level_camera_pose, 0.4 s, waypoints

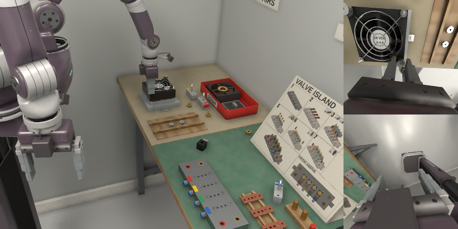R -236 500 532, 0 100 0, -100 0 -7, 94. L -75 700 1267, 0 100 0, 22 0 -98, 26. Base. Camera 799, 1 55 84, 100 -2 0
R441625383500600500400500493094 L481675567500600500522500402026 B500500500

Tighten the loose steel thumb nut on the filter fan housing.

L481675566500600500489500401000
